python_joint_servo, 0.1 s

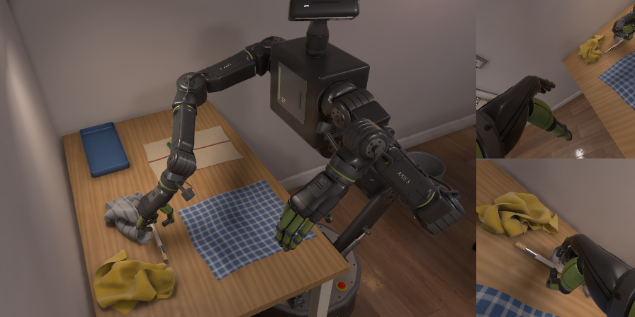R joints 83 -2 -104 64 -128 64 -99, 586 83 820, -1 0 -100, 100 0 -1, 16, tips 17 26 107, 17 69 108, 6 44 74, -10 40 66, -21 39 59. L joints -8 70 52 121 81 -102 15, 338 457 1064, 0 0 -100, -100 0 0, 96, tips 15 12 123, 21 -106 124, 4 -106 125, -13 -107 122, -28 -104 102. Torso joints 381. Base. Camera 677 915 1672, -31 -73 -60, -91 42 -4
right.servo_j([1.444, -0.040, -1.812, 1.113, -2.240, 1.113, -1.733])
right.gripper.move(0.016)
right.move_thumb(0.017, 0.026, 0.107)
right.move_index(0.017, 0.069, 0.108)
right.move_middle(0.006, 0.044, 0.074)
right.move_ring(-0.010, 0.040, 0.066)
right.move_little(-0.021, 0.039, 0.059)
left.servo_j([-0.138, 1.226, 0.911, 2.104, 1.409, -1.776, 0.256])
left.gripper.move(0.096)
left.move_thumb(0.015, 0.012, 0.123)
left.move_index(0.021, -0.106, 0.124)
left.move_middle(0.004, -0.106, 0.125)
left.move_ring(-0.013, -0.107, 0.122)
left.move_little(-0.028, -0.104, 0.102)
torso.move(0.381)
base.move(0.000, 0.000, 0.000)

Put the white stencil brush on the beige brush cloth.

right.servo_j([1.381, -0.111, -1.745, 0.982, -2.295, 1.107, -1.797])
right.move_thumb(0.017, 0.025, 0.107)
right.move_middle(0.006, 0.043, 0.074)
left.servo_j([-0.138, 1.226, 0.911, 2.106, 1.408, -1.775, 0.258])
